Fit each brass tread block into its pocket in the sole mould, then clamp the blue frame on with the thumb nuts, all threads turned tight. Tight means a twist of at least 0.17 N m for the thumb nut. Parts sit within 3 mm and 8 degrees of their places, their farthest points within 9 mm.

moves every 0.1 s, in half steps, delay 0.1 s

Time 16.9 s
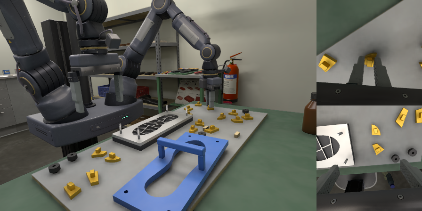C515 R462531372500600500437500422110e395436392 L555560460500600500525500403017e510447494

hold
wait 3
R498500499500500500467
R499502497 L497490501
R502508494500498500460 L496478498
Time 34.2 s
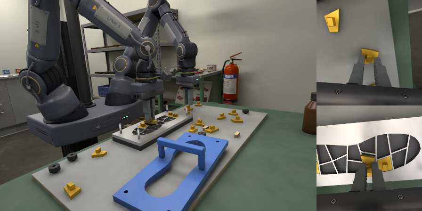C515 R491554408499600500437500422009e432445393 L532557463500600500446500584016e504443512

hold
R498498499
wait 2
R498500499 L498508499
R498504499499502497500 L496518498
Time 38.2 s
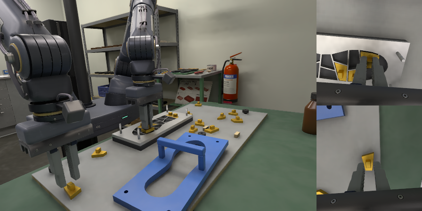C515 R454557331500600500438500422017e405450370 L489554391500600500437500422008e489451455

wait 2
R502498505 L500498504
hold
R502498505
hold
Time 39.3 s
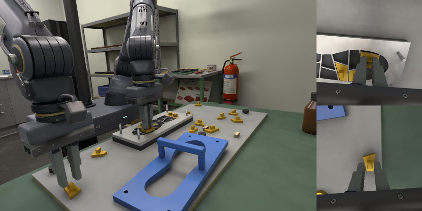C515 R455558332500600500438500421017e405451370 L490554391500600500437500422008e489451456

R499514502 L501518503
L500514504
hold
L499500502
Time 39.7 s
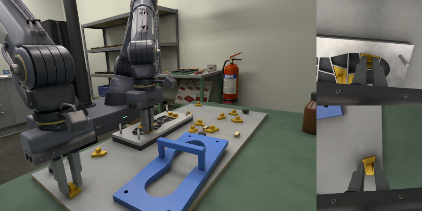C515 R455561332500600500438500421017e407452369 L490557391500600500437500422008e490452454

hold
R499498502499500502483 L499500502500500500510
L499500502500500500508
R501498503500500500500
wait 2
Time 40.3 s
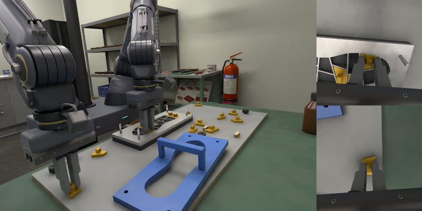C515 R455561332500600500438500421009e407452369 L490557391500600500437500422016e489452454

hold
R499496502 L501496503
R498488504 L499488502
R503472508500494500500 L501478503
R516442529500474500500 L507470505498502499500
R531420550498450499500 L518472508500506500500
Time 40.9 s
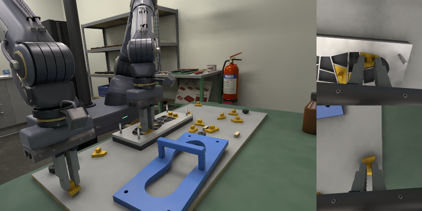C515 R455559332500600500439500421009e406451370 L490555391500600500437500422016e489451455

R549426579498422499500 L539480516500512500500
R561446602500400500500 L562488522500520500500
R568472611501390503500 L587496530500528500500
R569488614499386502500 L604498535500534500500
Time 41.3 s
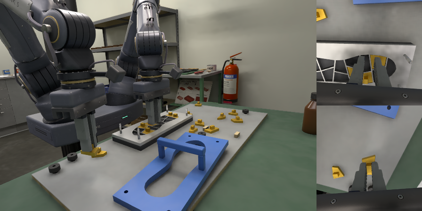C515 R464545346500600500484500401009e403445376 L497551393500600500431500428016e493450459

R568498611500388500500 L609500540500536500500
R565500612501390498500e540516489 L610498538500538500500
R567500613502388501500 L610498538501538498500
R569500614500386500500 L612500539499538497500
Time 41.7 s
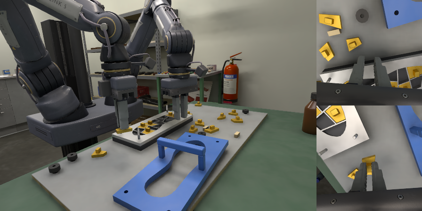C515 R478544369500600500560500420008e410446376 L519551400499600500415500447016e504453466

R567504609500390500500 L606502536498536499500
R567512613501388498500 L610504538500536500500
R567518613502388501500 L612510539500538500500
R567522613500386500500 L612514539500538500500
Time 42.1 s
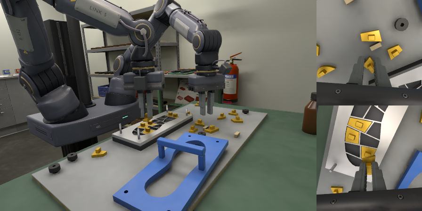C515 R492545392500600500599500487008e424452375 L542552408500600500404500471016e514457472

R565524608501392498500 L603514535501534498500
R562526604501396498500 L592514530501530498500
R547524579501422498500 L568514524501524498500
R528520547500452500500 L543512516498516499500
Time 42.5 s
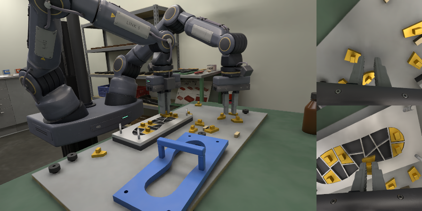C515 R506551414499600500579501561008e443462378 L563555415500600500400500495016e523466475

R510514522501476498500 L521506507
R501508507 L507502503500504500500
hold
L496500498501500498500
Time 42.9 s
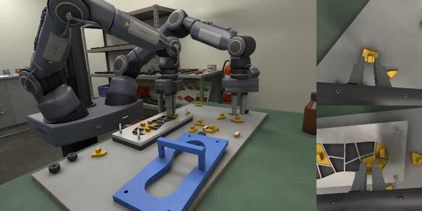C515 R510554421500600500563500578008e449466381 L570557417499600500400499503016e526470476

hold
hold
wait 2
R496500498
L496496498
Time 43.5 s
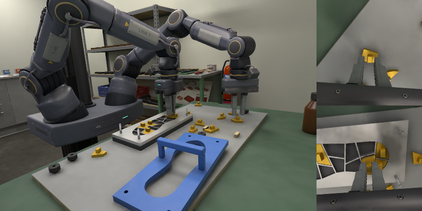C515 R509554421500600500563500577008e449466381 L570557417500600500400500503016e525470475

R497498497
hold
hold
R497500501
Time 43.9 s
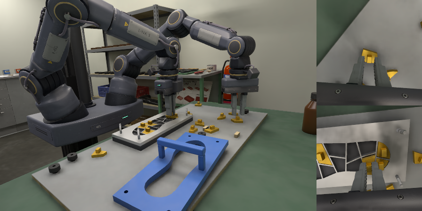C515 R509554420500600500564500577008e448466380 L569557417500600500400500503016e525469475

L497504501
R497502501500498500500 L497516501
R498506499 L497522501
R498514499 L497518501
R497516501 L497510501
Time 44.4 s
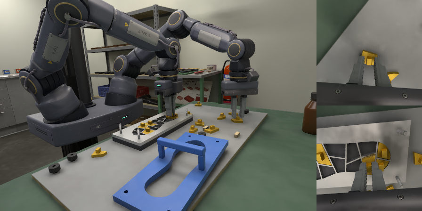C515 R509555420500600500563500578008e449466380 L569560417500600500400500503016e526471475

R497510501
hold
hold
R497502501500500500510 L498498499500498500483
R497502501500500500508
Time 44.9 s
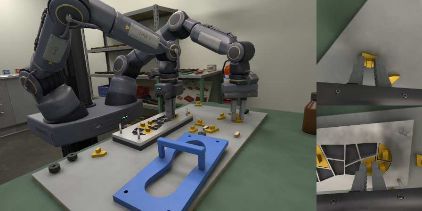C515 R509557420500600500563500578008e449467380 L569561417500600500400500503016e526471475

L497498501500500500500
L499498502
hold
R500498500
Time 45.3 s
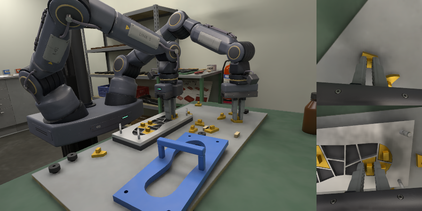C515 R509558420500600500563500578016e450467380 L569561417500600500400500502009e526471475

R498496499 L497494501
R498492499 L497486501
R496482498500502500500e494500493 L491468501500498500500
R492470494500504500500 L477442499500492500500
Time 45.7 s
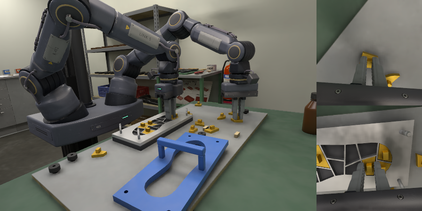C515 R509557420500600500563500578016e449467380 L569560417500600500400500502009e526471475

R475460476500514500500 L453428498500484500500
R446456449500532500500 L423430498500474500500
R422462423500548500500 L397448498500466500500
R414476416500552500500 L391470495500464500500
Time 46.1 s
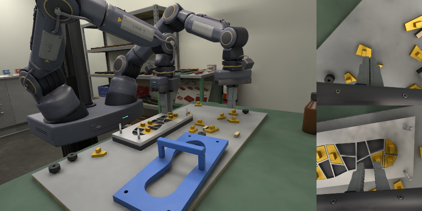C515 R504550415500600500571500570016e442462377 L561548417500600500400500492000e520461478

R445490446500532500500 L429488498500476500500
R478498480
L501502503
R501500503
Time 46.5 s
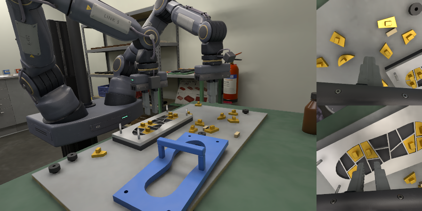C515 R493547404500600500586500552016e428456373 L546544416501600500403501475000e513453480

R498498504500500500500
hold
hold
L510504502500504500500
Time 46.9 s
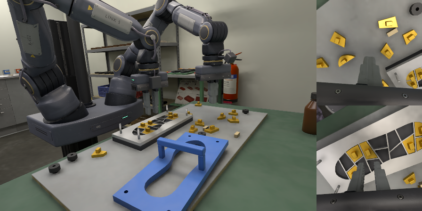C515 R493547404500600500586500552016e428456374 L546544416500600500403500475000e513453480

L525510502500512500516
L558526503500526500500
L583538505500536500500
L582546506500534500500
